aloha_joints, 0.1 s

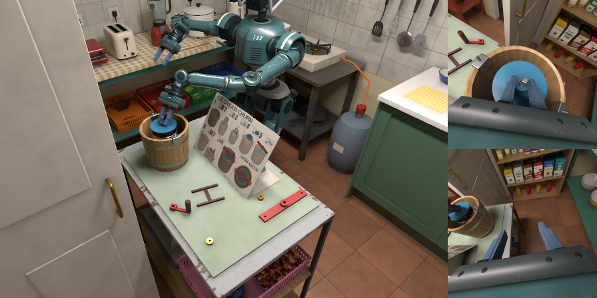R joints 82 71 -66 132 -124 78 60, 485 -272 1145, 77 0 -64, 0 -100 0, 65. L joints 80 4 -73 54 -146 75 63, 713 49 1042, 68 14 -72, 21 -98 1, 25. Torso joints 435. Base. Camera 1313 1044 1835, -53 -55 -64, -71 70 0
[1.395, 0.062, -1.274, 0.942, -2.552, 1.301, 1.102, 0.23, 1.437, 1.245, -1.154, 2.295, -2.162, 1.357, 1.050, 0.59, 0.435, 0.000, 0.000, 0.000]

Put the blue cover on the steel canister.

[1.402, 0.072, -1.320, 0.952, -2.526, 1.284, 1.130, 0.00, 1.436, 1.245, -1.155, 2.296, -2.163, 1.357, 1.051, 0.59, 0.435, 0.000, 0.000, 0.000]
